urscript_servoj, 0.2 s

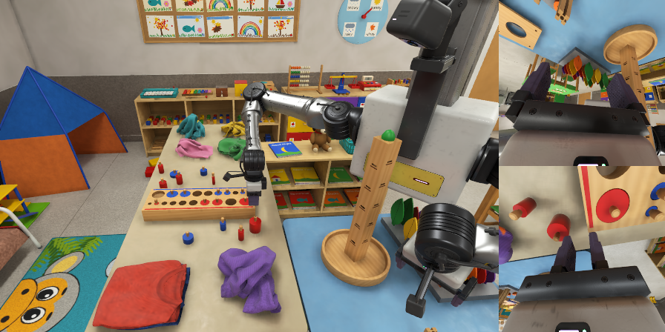R joints 60 95 -90 136 69 -68 90, 268 -418 107, 0 0 -100, -70 -71 0, 26. L joints 92 41 -87 117 116 -102 -111, 381 162 287, -40 7 -91, -18 -98 0, 94. Torso joints 296. Base. Camera 886 141 754, -63 -59 -51, -69 73 0
servoj([1.0422, 1.6547, -1.5737, 2.3772, 1.1992, -1.1793, 1.5787]) # right
rq_move(186) # right
servoj([1.6064, 0.7199, -1.5211, 2.0468, 2.0164, -1.7823, -1.9389]) # left
rq_move(0) # left
set_torso([0.296])
set_base([0.000, 0.000, 0.0000])

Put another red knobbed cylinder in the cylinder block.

servoj([1.0486, 1.5490, -1.5513, 2.3679, 1.1886, -1.2330, 1.6662]) # right
servoj([1.6060, 0.7202, -1.5210, 2.0476, 2.0165, -1.7815, -1.9384]) # left
set_base([0.000, 0.000, -0.0002])
